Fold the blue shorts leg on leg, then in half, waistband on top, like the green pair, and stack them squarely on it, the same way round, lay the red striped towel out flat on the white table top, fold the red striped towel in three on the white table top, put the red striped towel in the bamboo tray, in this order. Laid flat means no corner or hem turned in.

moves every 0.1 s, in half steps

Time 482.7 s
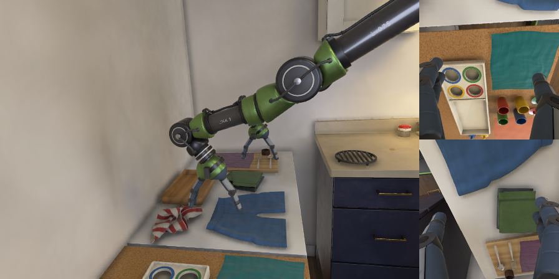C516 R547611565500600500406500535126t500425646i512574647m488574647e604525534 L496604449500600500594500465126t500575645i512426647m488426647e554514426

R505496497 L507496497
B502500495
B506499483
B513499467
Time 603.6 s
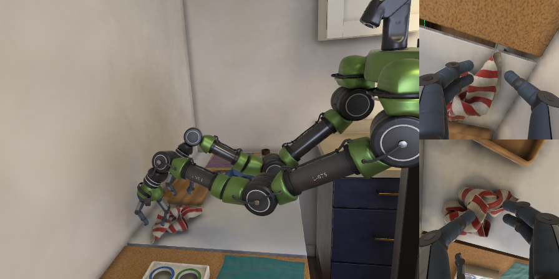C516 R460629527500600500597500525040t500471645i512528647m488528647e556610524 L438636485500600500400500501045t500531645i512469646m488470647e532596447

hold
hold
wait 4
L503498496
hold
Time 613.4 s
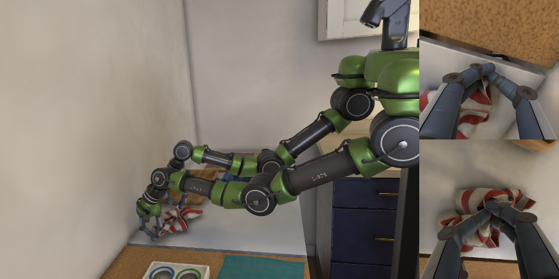C516 R456642524511599502598488516000t500494645i512504647m488505647e552605521 L436650484500600500400500501000t500502645i512500645m488492647e532596446

R512458502498494510500 L516442499
R512458502496494510500 L514442498
R512458502496494510500 L514442498
R510458502498494510500 L514442498
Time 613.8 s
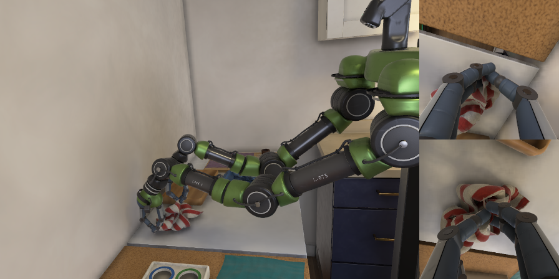C516 R458635524505600501598495519000t500494645i512504647m488505647e553607522 L438641484500600500400500501000t500502645i512500645m488492647e533598445

R510458502498496510500 L514444498
R510464502499496508500 L512450500
R508470501499498506500 L510460500
R506480501499498504500 L508474499
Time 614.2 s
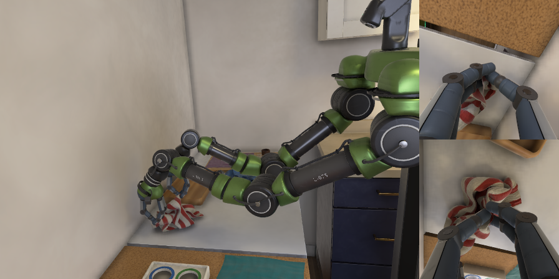C516 R459630524501600500598499521000t500494645i512504647m488505647e554609522 L439634484500600500400500501000t500502645i512500645m488492647e533598446

hold
hold
L502496498
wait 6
R510498504 L510496500
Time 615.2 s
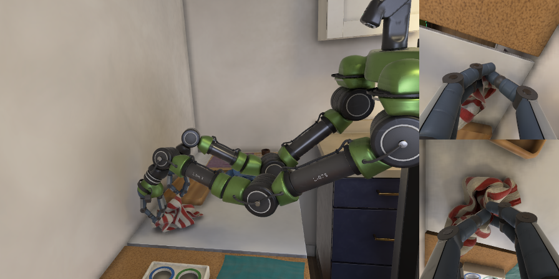C516 R459629524500600500598500522000t500494645i512504647m488505647e555609522 L440632484500600500400500501000t500502645i512500645m488492647e533598446

R517498509500498500500 L522494502500502500500
R530496517500496500500 L538492502
R539494525500494502500 L552490504500504500500
R546492528500492500500 L560486504500504500500
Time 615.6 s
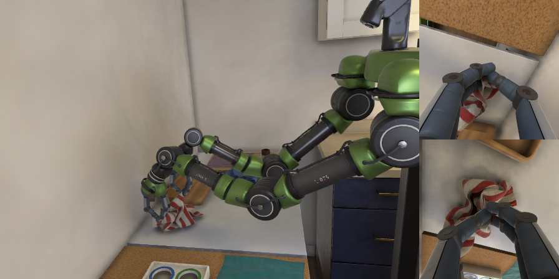C516 R462628526500600500597500523000t500494645i512504647m488505647e557611524 L444632484500600500400500502000t500502645i512500645m488492647e535601446

R550492530500492500500 L566484505500504500500
R549492532500492500500 L568484505500504500500
R551494533500492500500t500530480 L568486505500504498500
R551494533500492500500 L568486505500506498500
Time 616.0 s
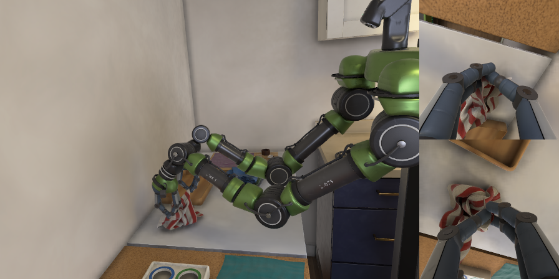C516 R469627531500600500596500527000t500494645i512504647m488505647e561615526 L454629485499600500400499504000t500502645i512500645m488492647e541608446

R551494533500492500500 L568484505
R549492532500492500500 L566484505500504500500
R548492530500492498500 L564486504500504500500
R542494527 L556488503
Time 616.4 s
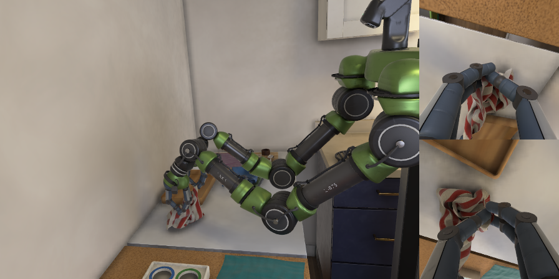C516 R476627536499600500595501531000t500494645i512504647m488505647e565619529 L463627486500600500400500506000t500502645i512500645m488492647e546614445

R533494520500496500500 L544490501
R522498512500498500500
R511498506500498500500 L514496500500502498500
hold
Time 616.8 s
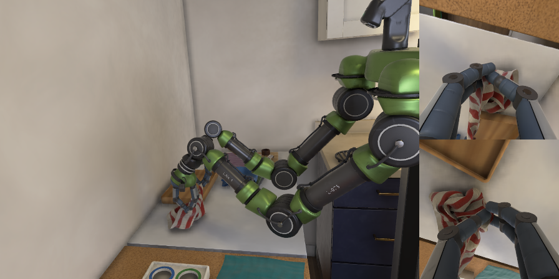C516 R481626539500600500594500533000t500494645i512504647m488505647e567620530 L469626487500600500400500507000t500502645i512500645m488492647e549616445

hold
L502498498
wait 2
R502496498 L502496498
R502490498e498492500 L502492498e498492502
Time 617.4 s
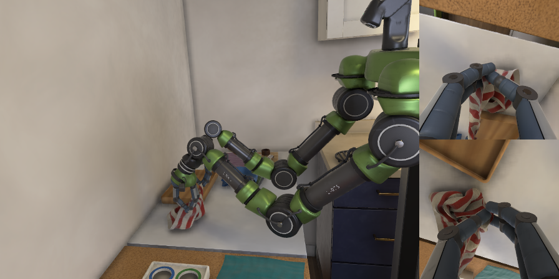C516 R481626540500600500594500533000t500494645i512504647m488505647e567620530 L470626487500600500400500508000t500502645i512500645m488492647e549616445

R502482498e498484500 L502484498e498484502
R502472498e498472500 L502472498e500472500
R502462498e498462500 L502462498e500462500
R502452498e498452500 L502452498e500452500
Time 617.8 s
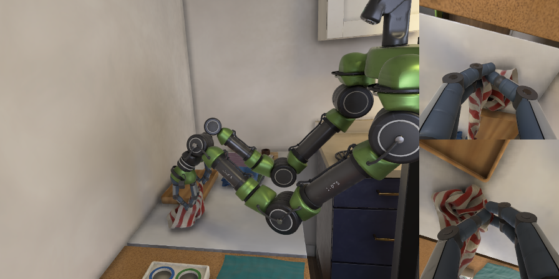C516 R481623540500600500594500533000t500494645i512504647m488505647e567617530 L470623487500600500400500508000t500502645i512500645m488492647e549613445

R502444498e496444501 L502444498e498444502
R502434498e494438501 L502434498e495438503
R502428498e492436501 L502428498e493436503
R502432498e494436501 L502432498e495438503
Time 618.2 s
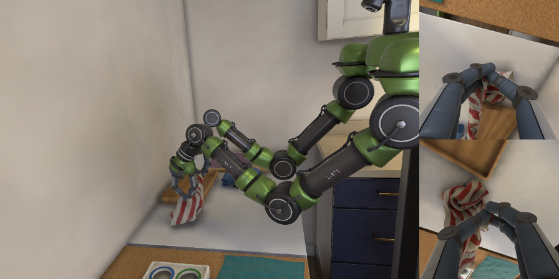C516 R481615539500600500594500533000t500494645i512504647m488505647e566608531 L470615487500600500400500508000t500502645i512500645m488492647e549604446

R502436498e496438501 L502438498e498438502
R502440498e498440500 L502442498e498440500
R502440498e498440500 L502442498e498440502
R502440498e498440500 L502440498e498440502
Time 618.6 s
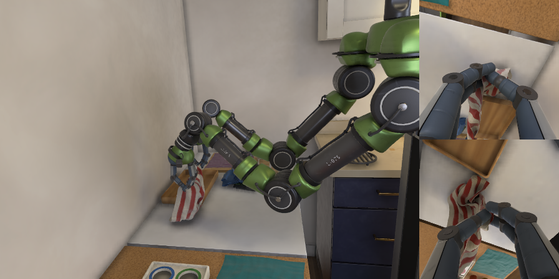C516 R481604539500600500594500533000t500494645i512504647m488505647e566599531 L470604487500600500400500508000t500502645i512500645m488492647e548595446

R502442498e498440500 L502440498e498440502
R502440498e498440500 L502438498e498440502
R502442498e498440500 L502442498e498440502
R502442498e498440500 L502442498e498440500
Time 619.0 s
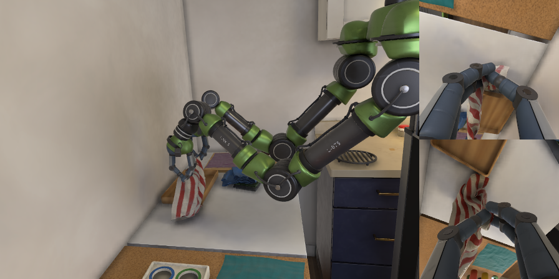C516 R481595539500600500594500533000t500494645i512504647m488505647e566590531 L470595487500600500400500508000t500502645i512500645m488492647e548586446

R500440498e498438500 L500440498e498440500
R500440498e498438500 L502442498e498440500
R502438498e496438501 L502438498e498438502
R502440498e498440500 L502440498e498440502
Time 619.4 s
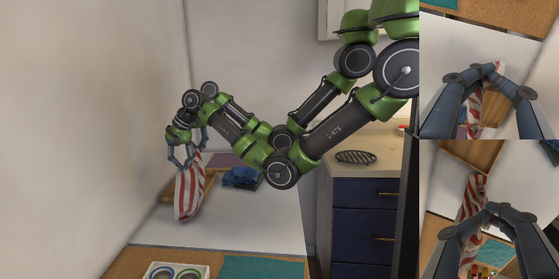C516 R481586539500600500594500533000t500494645i512504647m488505647e566581531 L470586487500600500400500508000t500502645i512500645m488492647e548577446

R502440498e498440500 L502440498e498440502
R502442498e498440500 L502442498e498440500
R502440498e498440500 L502440498e498440500
R502442498e498440500 L502442498e498440500
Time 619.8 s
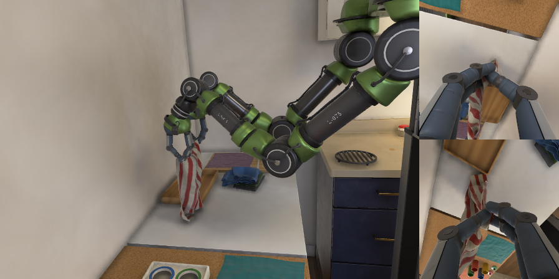C516 R481577539500600500594500533000t500494645i512504647m488505647e566572531 L470577487500600500400500508000t500502645i512500645m488492647e548568446

R502440498e498440500 L502440498e498440502
R502440498e498440502 L502440498e498440502
R502442498e498440500 L502442498e498440500
R502438498e498438502 L502440498e498440502
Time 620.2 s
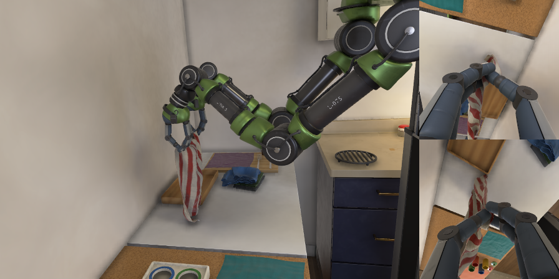C516 R481568540500600500594500533000t500494645i512504647m488505647e566563531 L470568487500600500400500508000t500502645i512500645m488492647e548559446

R502440498e498440500 L502440498e498440500
R502438498e496440501 L502440498e498440502
R502442498e498442500 L502442498e498442500
R502442498e498440500 L503442496e498440502
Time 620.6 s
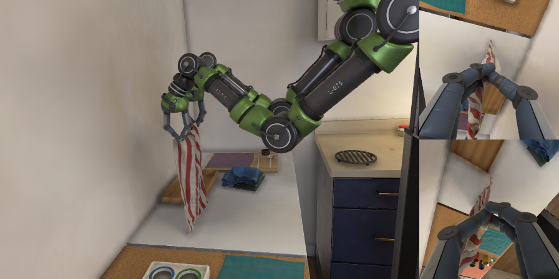C516 R481559540500600500594500533000t500494645i512504647m488505647e566554531 L470559487500600500400500508000t500502645i512500645m488492647e548550446

R502442498e498440500 L503442496e498440500
R502442498e498440500 L503442496e498440500
R503442496e498440500 L502442498e498440500
R503446496e500442500 L502446498e500442500
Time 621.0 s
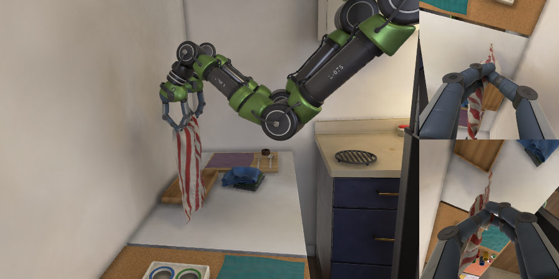C516 R481550540500600500594500533000t500494645i512504647m488505647e566545531 L470550487500600500400500508000t500502645i512500645m488492647e549541446

R502454498e502446498 L502454498e502446498
R502464498e502456500 L502464498e500456498
R502474498e500470500 L502476498e500470500
hold
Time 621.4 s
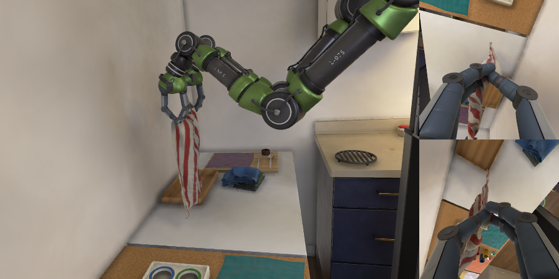C516 R481545539500600500594500533000t500494645i512504647m488505647e567538530 L470545487500600500400500508000t500502645i512500645m488492647e549534445

R502492498
hold
R502496498
hold
